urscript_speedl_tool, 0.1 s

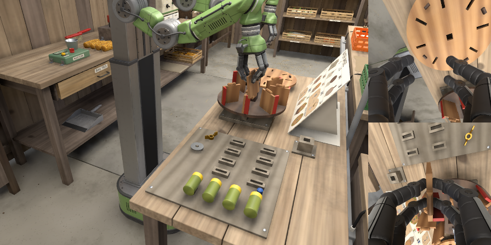R 247 364 915, 16 98 -12, -78 20 59, 1, tips 18 -8 145, 18 8 146, -18 8 146, -18 -9 146. L 430 388 1508, -10 99 -9, 69 0 -72, 50, tips 18 33 147, 18 -33 147, -18 -33 147, -18 33 147. Base. Camera 1414, 1 52 86, 100 -1 0

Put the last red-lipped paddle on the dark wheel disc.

speedl(in_tool([-0.106, 0.047, -0.010, -0.07, -0.10, -0.67]), a=5) # right
rq_move(255) # right
set_thumb([0.000, 0.000, 0.000]) # right
set_index([0.000, 0.000, 0.000]) # right
set_middle([0.000, 0.000, 0.000]) # right
set_ring([0.000, 0.000, 0.000]) # right
speedl(in_tool([0.000, 0.000, 0.000, 0.00, 0.00, 0.00]), a=5) # left
rq_move(153) # left
set_thumb([0.000, 0.000, 0.000]) # left
set_index([0.000, 0.000, 0.000]) # left
set_middle([0.000, 0.000, 0.000]) # left
set_ring([0.000, 0.000, 0.000]) # left
set_base([0.000, 0.000, 0.00])
